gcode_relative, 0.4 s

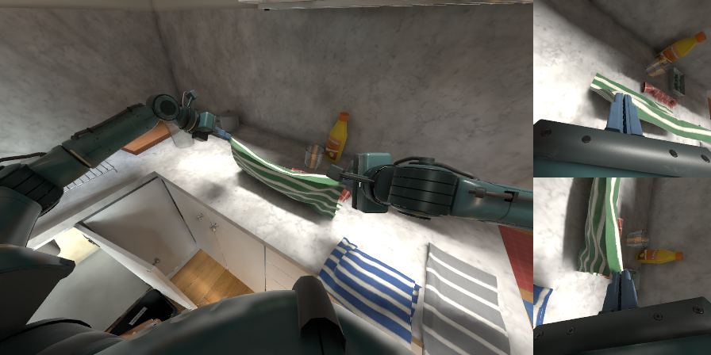R 472 -112 1133, 77 17 -62, 61 12 79, 1. L 622 269 1125, 59 -47 -66, -29 -88 37, 2. Base. Head 12 42. Camera 111 17 1431, 73 15 -67, 21 -98 0

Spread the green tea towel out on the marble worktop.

T1 G91 G1 X-23.0 Y9.9 Z-26.4 A-0.2 B0.6 C0.1 S0.0
T2 G91 G1 X-22.1 Y10.0 Z-25.5 A-2.5 B2.0 C0.7 S0.0
